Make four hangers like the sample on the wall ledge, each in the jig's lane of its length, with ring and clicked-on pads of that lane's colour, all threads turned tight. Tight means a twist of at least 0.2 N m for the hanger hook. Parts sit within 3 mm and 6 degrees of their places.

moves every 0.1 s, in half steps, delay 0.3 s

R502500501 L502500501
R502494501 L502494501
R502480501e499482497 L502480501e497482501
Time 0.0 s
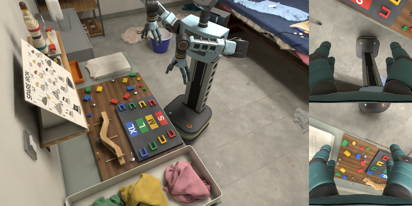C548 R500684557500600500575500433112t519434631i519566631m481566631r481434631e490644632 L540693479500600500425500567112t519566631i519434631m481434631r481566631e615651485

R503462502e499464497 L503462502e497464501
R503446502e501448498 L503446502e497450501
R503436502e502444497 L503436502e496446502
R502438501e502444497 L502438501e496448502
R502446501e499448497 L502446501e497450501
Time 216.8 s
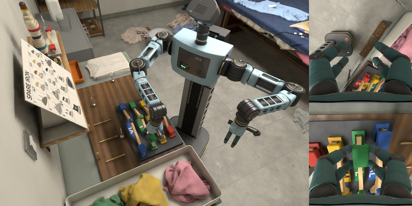C548 R504742404490599498410490458027t519479630i519522631m481522631r481478631e483681478 L602714388500600500441500419054t518535631i519465631m481466631r481535631e668672424

hold
hold
hold
hold
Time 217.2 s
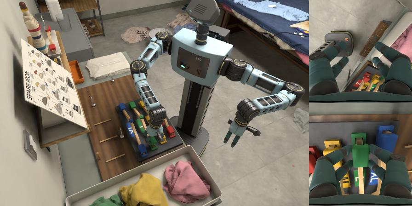C548 R504746404490599497410490458027t519479630i519522631m481522631r481478631e484683478 L602714388500600500441500419054t518535631i519465631m481466631r481535631e668672424

Rt500523490m500461477
R497498505
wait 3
R500508504501498498500
R500516507502496497500
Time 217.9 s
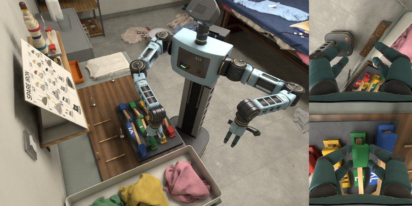C548 R504746404490599497410490458027t519479630i519522631m481522631r481478631e483683478 L602714388500600500441500419054t518535631i519465631m481466631r481535631e668672424

R500522507
R498522506
R499516502
R501508498
R502502497
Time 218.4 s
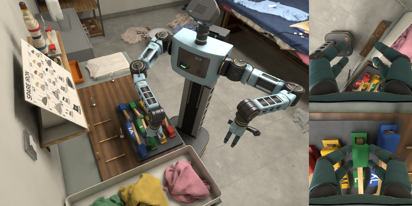C548 R504749405492600498411492456027t519479630i519522631m481522631r481478631e483685478 L602714388500600500441500419054t518535631i519465631m481466631r481535631e668672424

R504502498
R502504501
R498508506
R498516506
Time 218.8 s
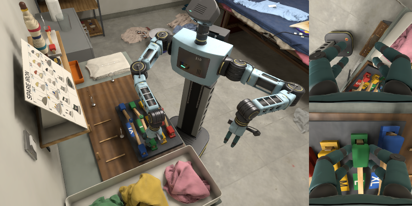C548 R504751404492600498411492456027t519479630i519522631m481522631r481478631e485686477 L602714388500600500441500419054t518535631i519465631m481466631r481535631e668672424

R497522505
R498522503
R498528503
R498530503t500525489m500462479
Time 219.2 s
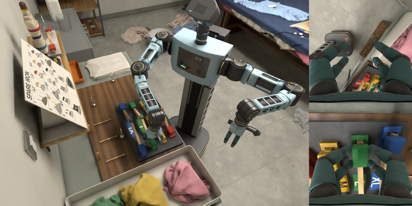C548 R504752404492600498411492456027t519479630i519522631m481522631r481478631e485686478 L602714388500600500441500419054t518535631i519465631m481466631r481535631e668672424

hold
hold
R498518503t500519493i500469486m500469486r500529487
R498508503t500506498i500489497m500489497r500510497
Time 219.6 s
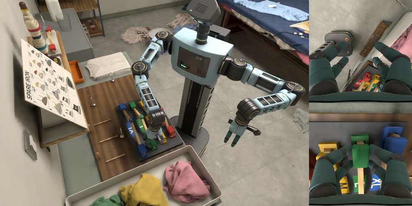C548 R504753404491600498411491456027t519479630i519522631m481522631r481479630e485687477 L602714388500600500441500419054t518535631i519465631m481466631r481535631e668672424

R498502503t500499500i500501500m500501500r500499500
R498494503t500497500i500503500m500503500r500497500
R494476506t500495500i500505500m500505500r500495500
R485456509500502500500t500493501i500506500m500506500r500493501
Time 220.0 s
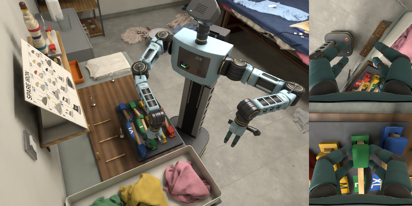C548 R504753404492600498411492456029t519479630i519523631m481523631r481478630e485687477 L602714388500600500441500419054t518535631i519465631m481466631r481535631e668672424

R452442519499506497500t500493501r500493501
R418442533500510496500t500496501i500502500m500503500r500496500
R385444543502514494500
R369448550503516492500
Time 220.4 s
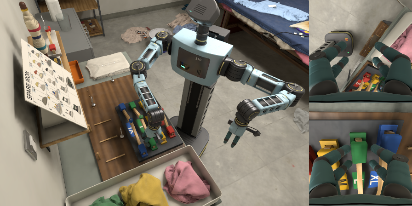C548 R502748405492600498410492457040t519472630i519529631m481528631r481473631e483685478 L602714388500600500441500419054t518535631i519465631m481466631r481535631e668672424

R362448550501518491500
R364452551502518494500
R373468547502518494500
R388488543502516494500
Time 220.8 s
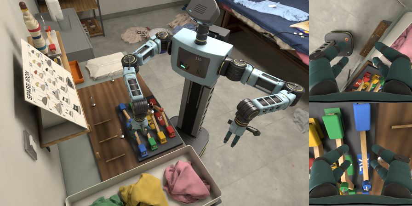C548 R480738413496600499406496465044t519470631i519530631m481530631r481470631e469680489 L601714388500600500441500419054t518535631i519465631m481466631r481535631e668672424

R424516530
R462534516
R489532507
hold
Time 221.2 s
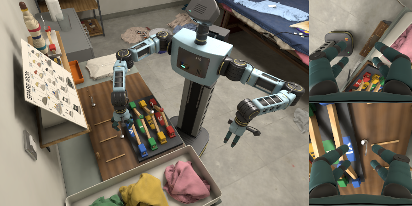C548 R460734419501600500403500474044t519470631i519530631m481530631r481470630e463678496 L602714388500600500441500419054t518535631i519465631m481466631r481535631e668672424

R501504503
hold
hold
R501522503t500505500i500495500m500496500r500504500
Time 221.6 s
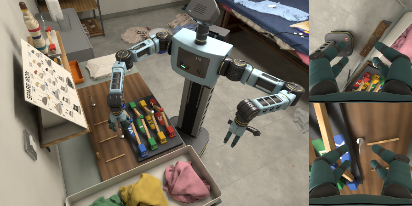C548 R458739420500600500403500475044t519470631i519530631m481530631r481470630e463680496 L602714388500600500441500419054t518535631i519465631m481466631r481535631e668672424

R501542503
R501548503m500496500
R500536504t500505500i500496500m500496500r500504500
R501522506i500496500m500496500r500504500
Rt500504500i500496500m500496500
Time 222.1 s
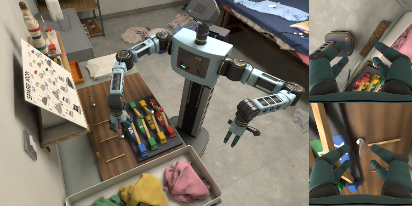C548 R458743420500600500403500475037t519474631i519526631m481527631r481472631e463682496 L602714388500600500441500419054t518535631i519465631m481466631r481535631e668672424

Rt500504500i500496500m500496500r500504500
Rt500504500i500496500m500496500r500504500
Rt500504500i500496500m500496500
Rt500504500i500496500m500496500r500504500
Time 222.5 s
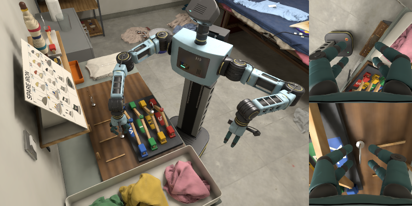C548 R458747420500600500403500475028t519478631i519522631m481523631r481476630e463684496 L602714388500600500441500419054t518535631i519465631m481466631r481535631e668672424

Rt500504500i500496500m500496500
Rt500504500i500496500m500496500r500503500
Rt500504500i500501500m500499500r500504500
Rt500504500m500502500
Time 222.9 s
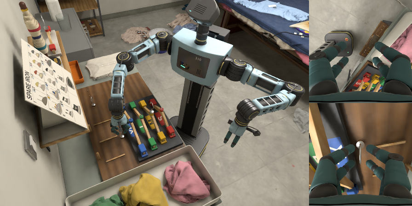C548 R458747420500600500403500475020t519482631i519518631m481519631r481480630e463684496 L602714388500600500441500419054t518535631i519465631m481466631r481535631e668672424

Rt500504500r500503500
Rt500504500r500503500
Rt500504500r500503500
Rt500504500r500503500
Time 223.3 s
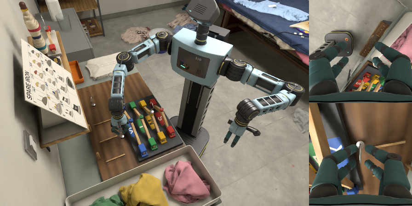C548 R458747420500600500403500475014t519488631i519517631m481518631r481484630e463684496 L602714388500600500441500419054t518535631i519465631m481466631r481535631e668672424

Rt500504500r500503500
R499496502t500504500r500503500
R499478502r500503500
R501454503500502500500i500497500m500497500r500501500
